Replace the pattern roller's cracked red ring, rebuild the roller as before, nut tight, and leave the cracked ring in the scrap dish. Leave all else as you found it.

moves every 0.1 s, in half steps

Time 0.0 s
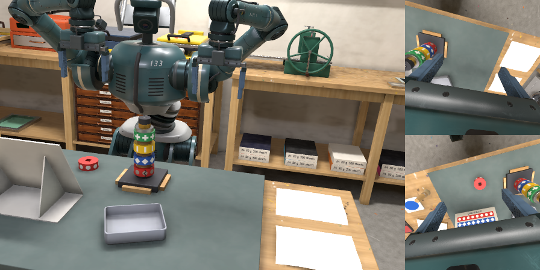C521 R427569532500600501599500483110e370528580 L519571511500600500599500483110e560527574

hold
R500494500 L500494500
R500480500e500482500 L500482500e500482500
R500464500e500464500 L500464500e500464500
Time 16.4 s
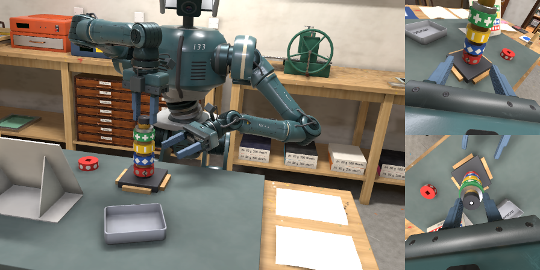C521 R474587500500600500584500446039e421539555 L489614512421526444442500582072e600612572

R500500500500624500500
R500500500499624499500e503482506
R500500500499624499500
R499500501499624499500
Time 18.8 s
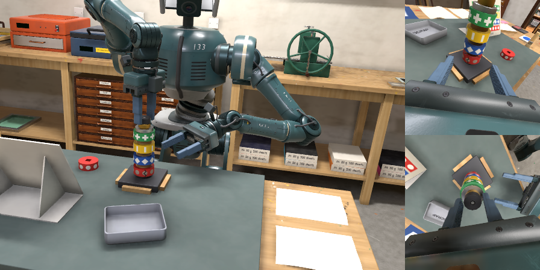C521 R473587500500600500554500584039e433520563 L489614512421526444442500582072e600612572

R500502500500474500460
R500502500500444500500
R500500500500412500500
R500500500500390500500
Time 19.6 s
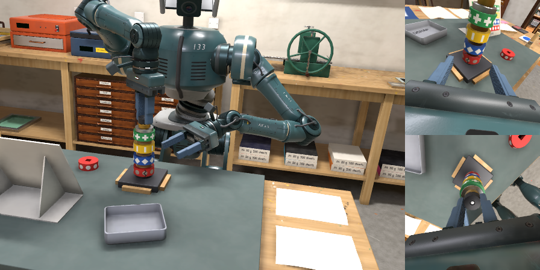C521 R473587501500600500428500570029e426526560 L489613512421526444442500582072e600612572

R499500499500378500500e491514495
R500500497500376500500
R500500497501376501500
R500500497500374503500
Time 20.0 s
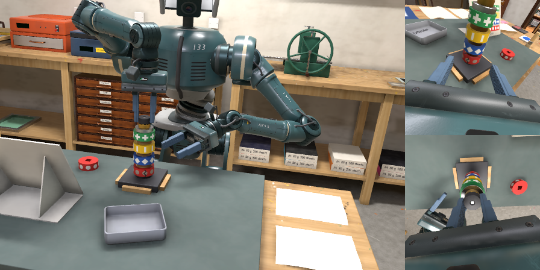C521 R473587501500600500401500487029e424530558 L489613512421526444442500582072e600613572

R500500497499376501500
R500500497499376501500
R500500497499376501500
R501500499499376501500
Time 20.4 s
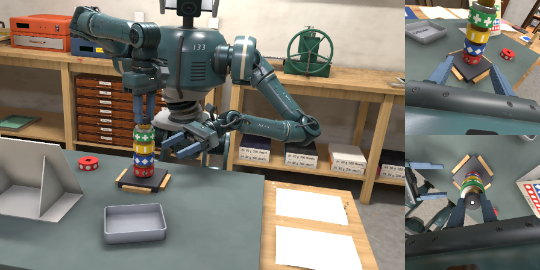C521 R473587501501600500439501421029e422534557 L489613512421526444442500582072e600613572

R501500499499376501500e498510496
R501500499499376501500
R501498499499376501500
R501498499499376501500
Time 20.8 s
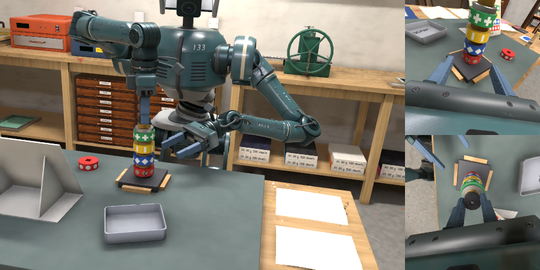C521 R473587501501600501535500406029e422537556 L489614512421526444442500582072e600613572

R501498499499376501500
R501498499499376501500
R501498499499376501500
R501498499499376501500e500506497
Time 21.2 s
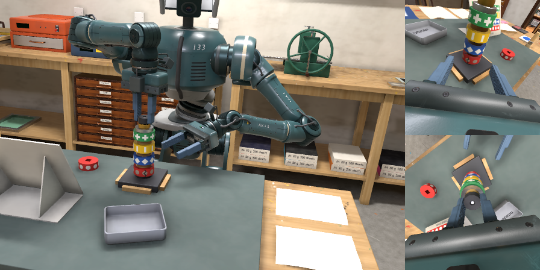C521 R473587501501600501595500468029e421540555 L489614512421526444442500582072e600613572

R501498499499374501500
R501498499499384501500
R500498500499428501500
R500498500499472501500
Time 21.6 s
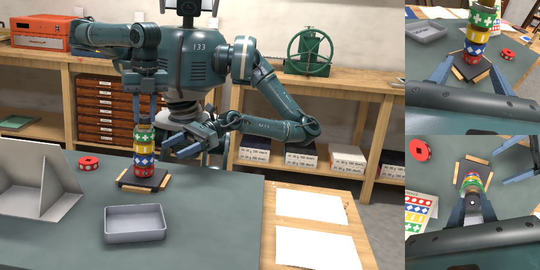C521 R473587501500600501594499533029e421542554 L489614512421526444442500582072e600612572

hold
hold
R500498500499528501510
R500498500499558501500
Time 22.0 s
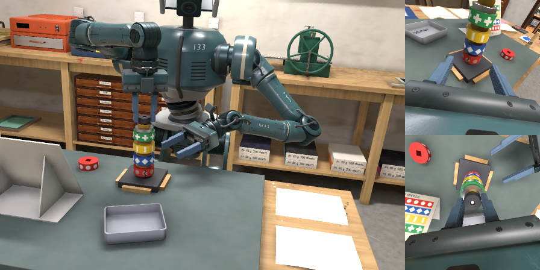C521 R473587501500600501598500521037e421542554 L489614512421526444442500582072e600612572

R500500500499590501500
R500502500499610499500e500488503
R500502500499622499500
R500500500500624500500
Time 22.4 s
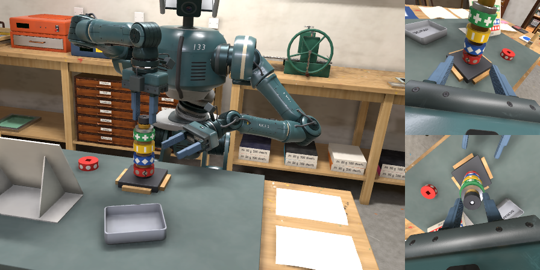C521 R473587501500600500584500445039e421540555 L489614512421526444442500582072e600613572

R500500500500622500500e504486504
R500500500499622499500
R500500500499624499500
R500500500500624500500e506484505
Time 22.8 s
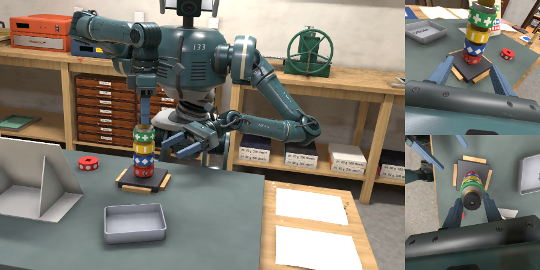C521 R473587500500600500510500401039e422537556 L489613512421526444442500582072e600612572

R500498500500624500500
R500500500499624499500
R500502500499624499500
R500500500500624500500e509480508
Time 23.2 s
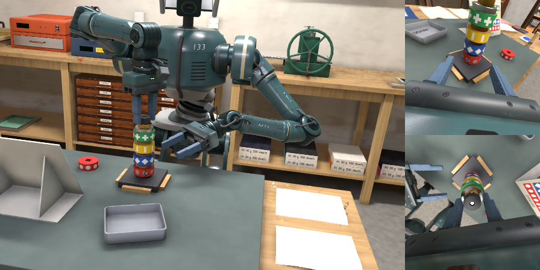C521 R473587501500600500437500422039e423534557 L489614512421526444442500582072e600612572

R500500500500624500500
R500498500499624499500
R500500500499624499500
R500500500500624500500
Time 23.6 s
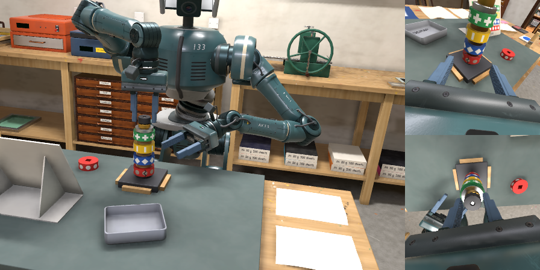C521 R473587500500600500400500501039e424530558 L489614512421526444442500582072e600613572

R501500501500624500500e514480508
R500500500500622500500
R500500500500624500500
R500500500500622500500
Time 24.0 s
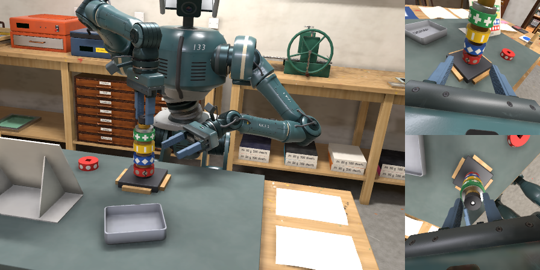C521 R473587500500600500448500585039e427526560 L489614512421526444442500582072e600613572

R500500500500622500500e517478511
R499500501500622500500
R500500500499624499500
R501500501500614500500
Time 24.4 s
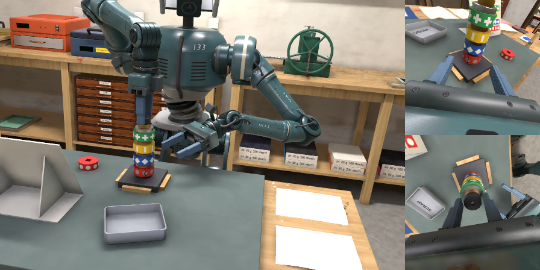C521 R473587500500600500533500594039e430522562 L489614512421526444442500582072e600613572

R500500500500576500500
hold
R499500501500504500500
hold
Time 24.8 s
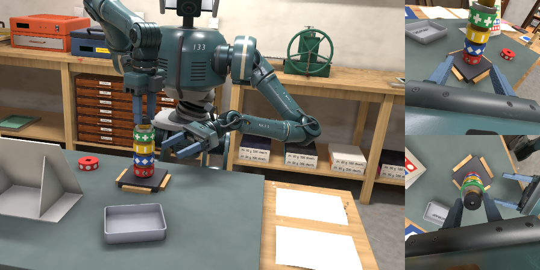C521 R473587501500600500553500585039e432520563 L489614512421526444442500582072e600613572

R500500500500496500460
R500500500500474500500
R500500500500446500500
R500500500500414500500
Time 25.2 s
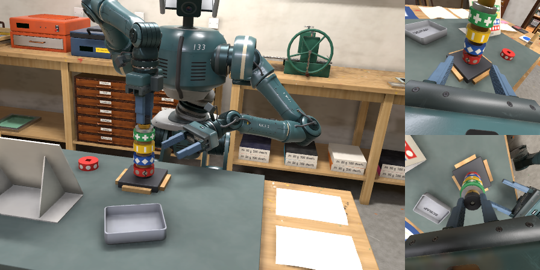C521 R473587501500600500537500593030e431521562 L489614512421526444442500582072e600613572

R500500500500390500500
R500500500500378500500
R500500500500376500500
R500500500500376500500e488516492
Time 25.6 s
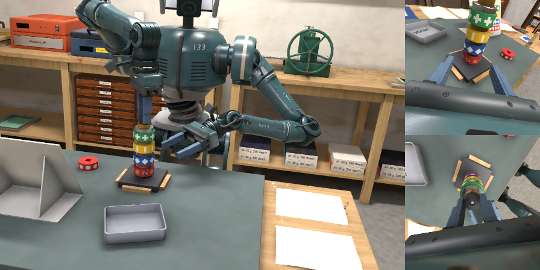C521 R473587501500600500446500584029e427525560 L489614512421526444442500582072e600613572

R500500500500376500500
R500500500501376501500
R500500500501376501500
R500500500500378500500
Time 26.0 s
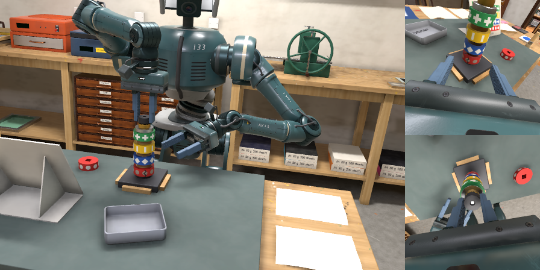C521 R473587501500600500400500510029e425529559 L489614512421526444442500582072e600613572

R500500500499376501500
R500500500499376501500
R500500500499376501500e494512495
R500500500499376501500
